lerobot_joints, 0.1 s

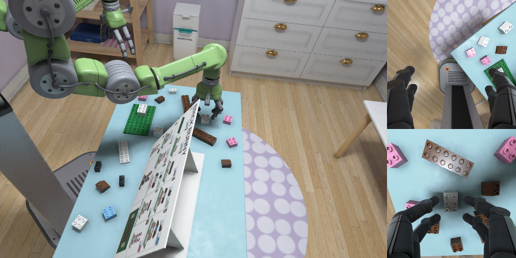R joints 19 -11 62 48 137 123 -10, 474 -330 775, 0 0 -100, -62 79 0, 42, tips 19 -29 147, 18 29 146, -18 29 147, -18 -29 147. L joints -22 -41 92 67 106 164 -142, 377 85 909, 0 0 -100, 0 -100 0, 126, tips 18 74 147, 18 -74 147, -18 -74 147, -18 74 147. Torso joints 664. Base. Camera -110 -769 1498, 50 43 -75, 70 -71 7
{"right_j1.pos": 19.2, "right_j2.pos": -11.3, "right_j3.pos": 61.7, "right_j4.pos": 48.3, "right_j5.pos": 137.1, "right_j6.pos": 123.4, "right_j7.pos": -10.4, "right_grip.pos": 34, "right_thumb_x.pos": 18.9, "right_thumb_y.pos": -29.0, "right_thumb_z.pos": 146.8, "right_index_x.pos": 18.4, "right_index_y.pos": 29.3, "right_index_z.pos": 146.2, "right_middle_x.pos": -18.4, "right_middle_y.pos": 28.9, "right_middle_z.pos": 146.6, "right_ring_x.pos": -18.4, "right_ring_y.pos": -29.2, "right_ring_z.pos": 146.8, "left_j1.pos": -21.7, "left_j2.pos": -41.5, "left_j3.pos": 92.1, "left_j4.pos": 66.8, "left_j5.pos": 105.7, "left_j6.pos": 163.7, "left_j7.pos": -142.5, "left_grip.pos": 100, "left_thumb_x.pos": 18.4, "left_thumb_y.pos": 74.0, "left_thumb_z.pos": 146.6, "left_index_x.pos": 18.4, "left_index_y.pos": -74.1, "left_index_z.pos": 146.5, "left_middle_x.pos": -18.4, "left_middle_y.pos": -74.1, "left_middle_z.pos": 146.5, "left_ring_x.pos": -18.4, "left_ring_y.pos": 74.1, "left_ring_z.pos": 146.5, "t1.pos": 664.5, "forward.pos": 0.0, "left.pos": 0.0, "turn_left.pos": 0.0}

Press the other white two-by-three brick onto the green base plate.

{"right_j1.pos": 19.2, "right_j2.pos": -11.2, "right_j3.pos": 61.5, "right_j4.pos": 48.3, "right_j5.pos": 137.2, "right_j6.pos": 123.2, "right_j7.pos": -10.3, "right_grip.pos": 34, "right_thumb_x.pos": 18.9, "right_thumb_y.pos": -29.0, "right_thumb_z.pos": 146.9, "right_index_x.pos": 18.4, "right_index_y.pos": 29.4, "right_index_z.pos": 146.2, "right_middle_x.pos": -18.4, "right_middle_y.pos": 28.4, "right_middle_z.pos": 146.2, "right_ring_x.pos": -18.4, "right_ring_y.pos": -29.5, "right_ring_z.pos": 146.7, "left_j1.pos": -21.7, "left_j2.pos": -41.4, "left_j3.pos": 92.1, "left_j4.pos": 66.8, "left_j5.pos": 105.7, "left_j6.pos": 163.7, "left_j7.pos": -142.4, "left_grip.pos": 100, "left_thumb_x.pos": 18.4, "left_thumb_y.pos": 74.0, "left_thumb_z.pos": 146.6, "left_index_x.pos": 18.4, "left_index_y.pos": -74.1, "left_index_z.pos": 146.5, "left_middle_x.pos": -18.4, "left_middle_y.pos": -74.1, "left_middle_z.pos": 146.5, "left_ring_x.pos": -18.4, "left_ring_y.pos": 74.1, "left_ring_z.pos": 146.5, "t1.pos": 664.5, "forward.pos": -0.1, "left.pos": 0.1, "turn_left.pos": 0.0}
